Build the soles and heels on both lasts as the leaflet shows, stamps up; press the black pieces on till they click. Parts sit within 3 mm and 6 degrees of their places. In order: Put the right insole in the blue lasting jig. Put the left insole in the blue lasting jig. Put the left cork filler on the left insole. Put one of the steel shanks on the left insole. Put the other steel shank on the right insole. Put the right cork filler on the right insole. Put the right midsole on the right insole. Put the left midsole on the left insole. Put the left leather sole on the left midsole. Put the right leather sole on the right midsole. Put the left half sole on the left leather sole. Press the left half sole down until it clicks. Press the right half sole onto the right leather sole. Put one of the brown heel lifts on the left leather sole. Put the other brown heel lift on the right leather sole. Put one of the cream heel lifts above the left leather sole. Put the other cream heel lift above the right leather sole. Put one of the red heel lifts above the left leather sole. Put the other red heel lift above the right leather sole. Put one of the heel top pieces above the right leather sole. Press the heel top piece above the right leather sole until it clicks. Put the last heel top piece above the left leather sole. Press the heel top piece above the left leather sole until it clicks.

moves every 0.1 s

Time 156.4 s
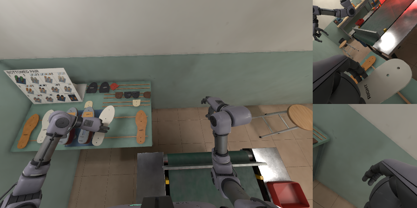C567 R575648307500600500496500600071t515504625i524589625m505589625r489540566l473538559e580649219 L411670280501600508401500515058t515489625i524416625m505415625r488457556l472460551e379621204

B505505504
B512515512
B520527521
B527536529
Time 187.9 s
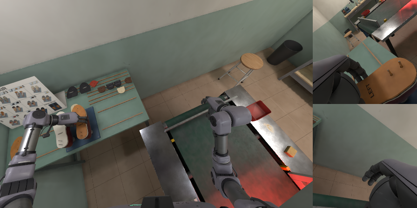C567 R575648307500600500496500600071t515504625i524589625m505589625r489540566l473538559e580649219 L367681292499600501408500461059t515491624i524418625m505416625r488457556l472460551e375616213

Li500499500m500499500
hold
Lt500499500i500499500m500499500
Li500499500m500499500
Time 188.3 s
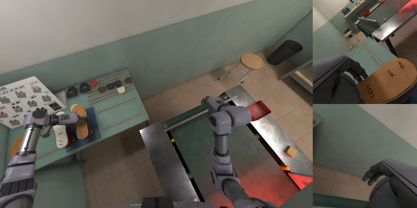C567 R575648307500600500496500600071t515504625i524589625m505589625r489540566l473538559e580649219 L367681292499600501408500461063t514494624i524416625m505414625r488457556l472460551e375616213

Lt500503500i500495500m500495500
Lt501507499i501492500m500492500r500502505l500501504
Lt501508500i501491500m500491500r500503506l501503505
Lt500504500i500495500m500495500r500503507l501502506
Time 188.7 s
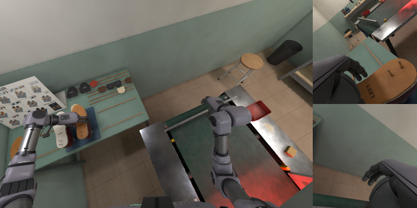C567 R575648307500600500496500600071t515504625i524589625m505589625r489540566l473538559e580649219 L367681292499600501408500461077t515500624i525409625m505407625r488459560l473461554e375616213

Lt500500501i500499500m500499500r500501505l500501505
Lt500498500m500502500r500500504
L500498500t500498500m500503500l500500502
L500494500m500502500l500500501
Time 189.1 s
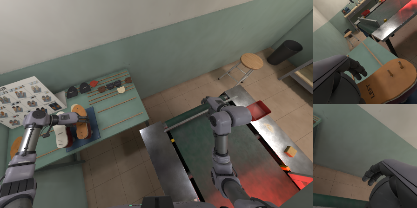C567 R575648307500600500496500600071t515504625i524589625m505589625r489540566l473538559e580649219 L367681292499600501408500461078t515500624i525407625m505406625r489460565l473462559e375615213

L499486500
L499477500
L500475500
L500479500
